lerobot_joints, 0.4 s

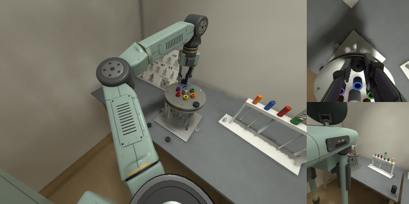R joints -51 109 79 81 72 104 -57, 773 72 1008, 0 -1 -100, 39 -92 0, 24. Torso joints 619. Base. Head 22 45. Camera 232 30 1352, 66 26 -70, 37 -93 0
{"j1.pos": -50.8, "j2.pos": 108.7, "j3.pos": 78.6, "j4.pos": 81.1, "j5.pos": 72.5, "j6.pos": 103.5, "j7.pos": -57.0, "grip.pos": 20, "t1.pos": 618.9, "forward.pos": 0.0, "left.pos": 0.0, "turn_left.pos": 0.0, "pan.pos": 21.7, "tilt.pos": 44.6}

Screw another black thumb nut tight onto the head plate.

{"j1.pos": -50.6, "j2.pos": 107.2, "j3.pos": 77.0, "j4.pos": 81.1, "j5.pos": 74.2, "j6.pos": 104.5, "j7.pos": -9.0, "grip.pos": 13, "t1.pos": 617.7, "forward.pos": 0.0, "left.pos": 0.0, "turn_left.pos": 0.0, "pan.pos": 21.7, "tilt.pos": 44.6}
